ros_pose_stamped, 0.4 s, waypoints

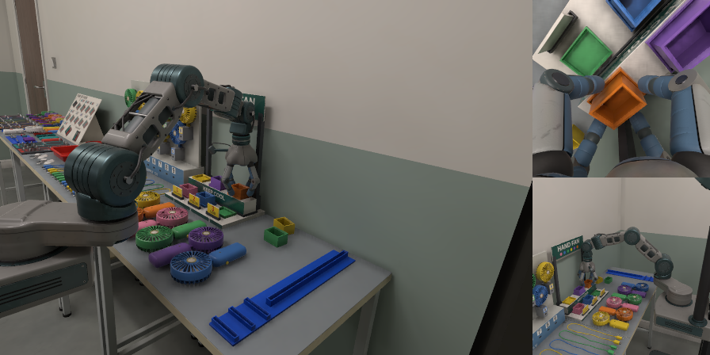R 668 52 93, 8 1 -100, 100 5 8, 53, tips 0 -42 157, 42 0 157, 0 30 157, -42 0 157. Base. Camera -7 -760 464, 67 68 -30, 73 -68 7
pose: {position: {x: 0.6680, y: 0.0519, z: 0.0928}, orientation: {x: 0.688, y: 0.725, z: 0.031, w: 0.025}}
gripper: {position: 0.0532}
thumb: {thumb_x: 0.0000, thumb_y: -0.0419, thumb_z: 0.1567}
index: {index_x: 0.0419, index_y: 0.0000, index_z: 0.1570}
middle: {middle_x: 0.0000, middle_y: 0.0303, middle_z: 0.1573}
ring: {ring_x: -0.0421, ring_y: 0.0000, ring_z: 0.1569}
base: {forward: 0.0000, left: 0.0000, turn_left: 0.000}

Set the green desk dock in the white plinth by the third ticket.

pose: {position: {x: 0.6681, y: 0.0516, z: 0.1032}, orientation: {x: 0.688, y: 0.724, z: 0.034, w: 0.027}}
gripper: {position: 0.0703}
thumb: {thumb_x: 0.0000, thumb_y: -0.0433, thumb_z: 0.1577}
index: {index_x: 0.0432, index_y: 0.0000, index_z: 0.1570}
middle: {middle_x: 0.0000, middle_y: 0.0466, middle_z: 0.1577}
ring: {ring_x: -0.0434, ring_y: 0.0000, ring_z: 0.1569}
